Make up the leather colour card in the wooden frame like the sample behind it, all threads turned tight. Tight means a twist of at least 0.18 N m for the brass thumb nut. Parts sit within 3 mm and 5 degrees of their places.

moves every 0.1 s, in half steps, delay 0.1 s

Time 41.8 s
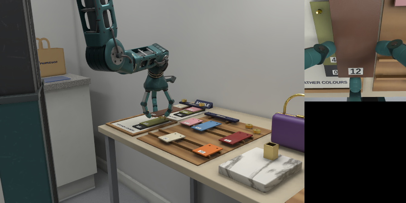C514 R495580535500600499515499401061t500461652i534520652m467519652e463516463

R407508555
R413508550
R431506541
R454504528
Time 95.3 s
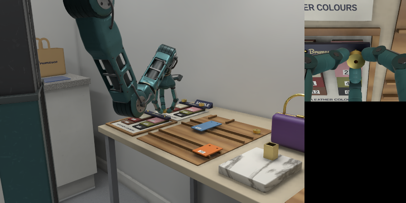C514 R506581548500600500515500401020t500482652i516509652m485509652e476556483

hold
R500500500
hold
Re496490493
Re493482490
R500502500e492478488
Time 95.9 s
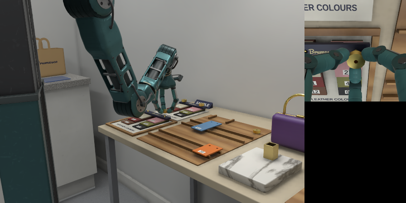C514 R506581548499600500515500401020t500482652i516509652m485509652e477555483

Re491476487
Re491472487
Re491468487
Re491466487
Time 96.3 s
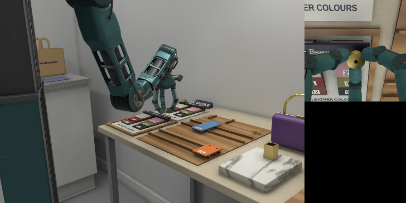C514 R506581548499600500515500401020t500482652i516509652m485509652e475550480

R500500500502500499500e491464487
Re492462488
Re493462490
Re494462492
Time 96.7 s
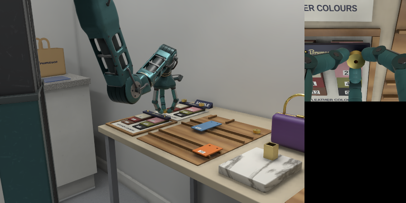C514 R506581548500600500515500401020t500482652i516509652m485509652e473542478

Re494462492
Re496460493
Re497460495
Re497462495
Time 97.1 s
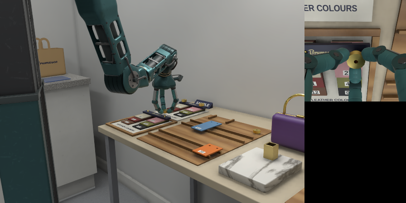C514 R506581548500600500515500401020t500482652i516509652m485509652e472534476

Re498468497
Re499474498
R502498499e499480498
Re500484500
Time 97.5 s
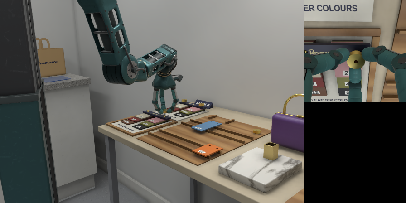C514 R506581548500600500515500401020t500482652i516509652m485509652e472527476

R500498500
hold
hold
hold
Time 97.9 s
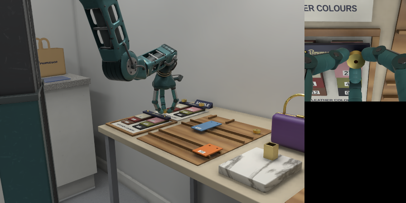C514 R506581548500600500515501401020t500482652i516509652m485509652e472525476

hold
R500504500
R500510500497500499500
R500510500
R500508500
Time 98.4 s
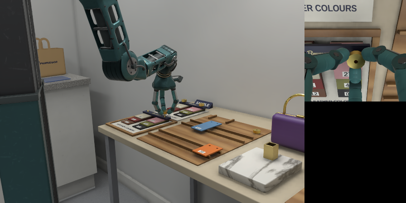C514 R506582548500600499515499401020t500482652i516509652m485509652e472525476

R500508500
R500508500
R500506500
hold
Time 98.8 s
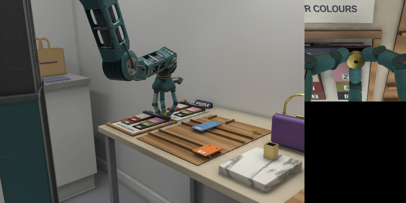C514 R506584548500600499515499401020t500482652i516509652m485509652e472525476

hold
hold
R501498497502524499500t500506497i492494496m510494495
R501498497502550499500t500504498i494496497m507496497
R501498497500562500500t500502499i498499499m502499499
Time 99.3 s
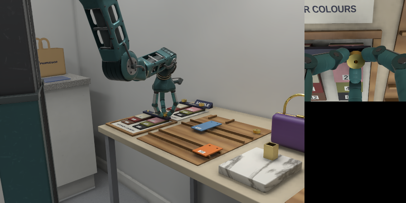C514 R506584548500600500509499400020t500482652i516509652m485509652e471525475

R499498498500552500500t500501500i501500500m499500500
R499496498500498500500t500499500i501501500m499501500
R501496497500436500500t500499500i501501500m498501500
R502496499500398500500t500498500i502501500m498501500
